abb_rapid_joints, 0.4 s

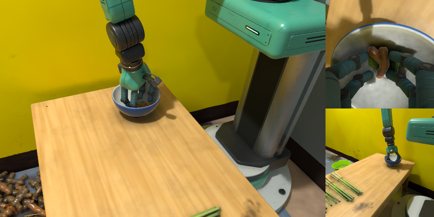R joints 12 68 125 69 -10 -113, 347 -102 33, -19 -13 -97, 81 53 -24, 33, tips 19 -26 147, 18 23 146, -18 18 146, -18 -19 146. Torso joints 518. Camera 566 527 523, -34 -71 -61, -92 39 5
MoveAbsJ [11.6,68.0,125.3,69.4,-10.4,-113.3], vmax, fine, tool0;
g_MoveTo 32.6;
Set_thumb [18.6,-25.8,146.6];
Set_index [18.4,22.8,146.4];
Set_middle [-18.4,17.6,146.4];
Set_ring [-18.4,-19.5,146.4];
Set_torso [517.8];

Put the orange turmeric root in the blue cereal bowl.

MoveAbsJ [10.1,68.5,122.9,96.9,-12.4,-139.2], vmax, fine, tool0;
g_MoveTo 33.5;
Set_thumb [18.8,-26.1,146.8];
Set_index [18.4,22.8,146.3];
Set_middle [-18.4,17.5,146.3];
Set_ring [-18.4,-19.6,146.4];
